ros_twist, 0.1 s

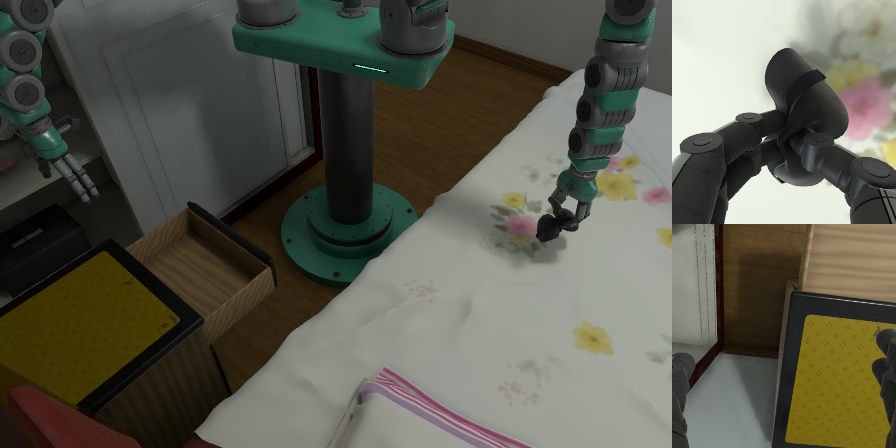R 747 -328 313, 0 -1 -100, 11 99 -1, 126, tips 0 -75 146, 12 74 147, -12 74 147. L 203 689 111, 0 0 -100, -45 -89 0, 0, tips 0 11 146, 12 -6 147, -12 -6 147. Camera 1240 606 1037, -61 -33 -72, -44 90 -4

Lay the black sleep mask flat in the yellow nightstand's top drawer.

right_twist: {linear: {x: 0.001, y: 0.002, z: 0.000}, angular: {x: 0.00, y: 0.00, z: 0.00}}
right_gripper: {position: 0.126}
right_thumb: {thumb_x: 0.000, thumb_y: 0.000, thumb_z: 0.000}
right_index: {index_x: 0.000, index_y: 0.000, index_z: 0.000}
right_middle: {middle_x: 0.000, middle_y: 0.000, middle_z: 0.000}
left_twist: {linear: {x: 0.144, y: -0.122, z: 0.114}, angular: {x: -0.01, y: -0.02, z: -0.30}}
left_gripper: {position: 0.000}
left_thumb: {thumb_x: 0.000, thumb_y: 0.000, thumb_z: 0.000}
left_index: {index_x: 0.000, index_y: 0.000, index_z: 0.000}
left_middle: {middle_x: 0.000, middle_y: 0.000, middle_z: 0.000}
